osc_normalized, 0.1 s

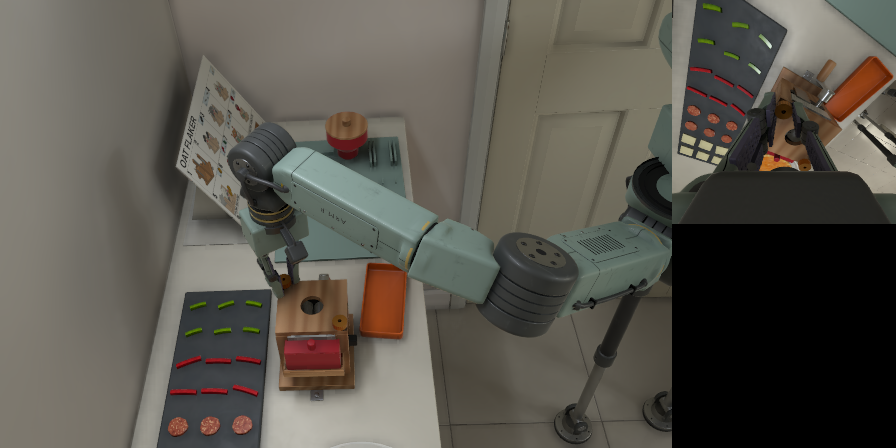R 792 -78 909, 0 0 -100, -94 -33 0, 21. Camera 781 599 1728, -8 -68 -73, -98 17 -5

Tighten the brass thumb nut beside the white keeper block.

[0.000, 0.000, 0.000, 0.000, 0.000, 0.000, 1.00]
